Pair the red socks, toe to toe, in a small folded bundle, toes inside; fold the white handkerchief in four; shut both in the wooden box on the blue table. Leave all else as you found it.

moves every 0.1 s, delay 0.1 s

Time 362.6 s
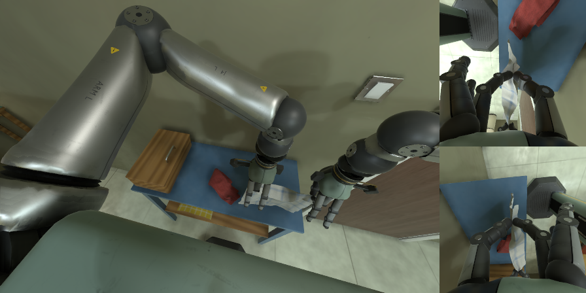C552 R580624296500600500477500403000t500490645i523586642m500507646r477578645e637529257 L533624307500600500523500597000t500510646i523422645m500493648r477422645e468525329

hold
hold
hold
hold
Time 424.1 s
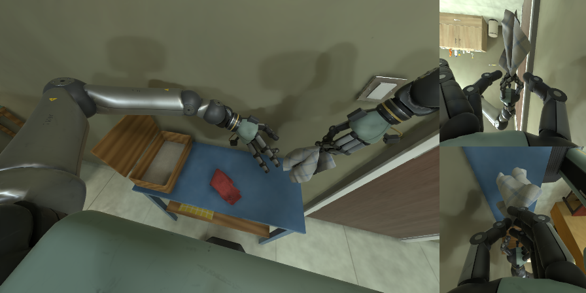C552 R585593325460591509481501402000t500490645i523500646m500507648r477498646e640528248 L548600332589541480522500598036t500528645i523397629m500474647r477399631e410555329

R498499498503493497500 L495506498
R498499497504490496500 L495509498
R498499497504488495500 L495511498
R497498497504486494500 L494513497
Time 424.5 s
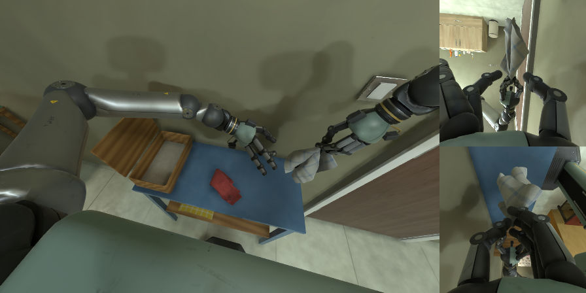C552 R585593324464593508495507400000t500490645i523500646m500507648r477498646e639527249 L547604332589541480522500598036t500528645i523397629m500474647r477399631e409557329

R497498497505485493500e493486506 L492514497
R497499497505484493500 L492515497
R497498497504483493500e492485506 L493515497
R497499497504483493500 L494515498
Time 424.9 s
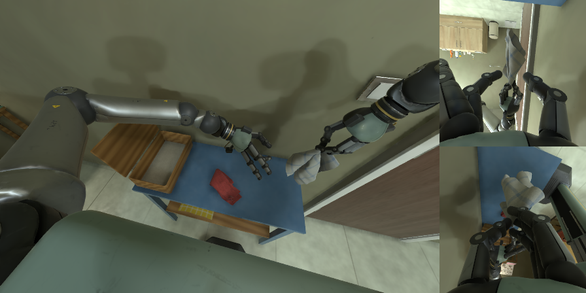C552 R584593323472596506520513403000t500490645i523500646m500507648r477498646e637521250 L544611331589541480522500598036t500528645i523397629m500474647r477399631e407561328

R497499497503483494500 L494515498t500502500m500499500
R497499497503483494500 L494516498500500499500t500504500m500496500
R497498497503483494500 L495516498
R497499497503483494500 L496517497500500499500
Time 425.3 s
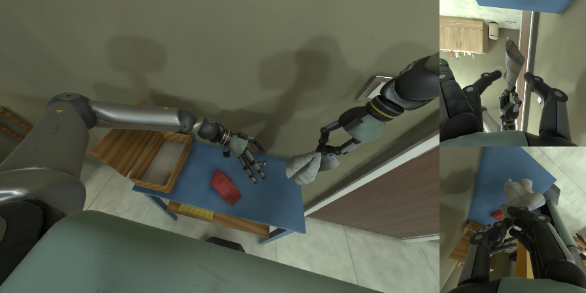C552 R583593322479598505546514412000t500490645i523500646m500507648r477498646e634517253 L542618330589540480522500597042t500530645i523397629m500471647r477399631e406565327

R497499498502483494500 L498516498499500498500
R497499498502483494500e490488509 L499517499499500498500e504509500
R496499499502483494500 L499518499500500498500
R496499498501482494500e488486509 L499518498500500498500
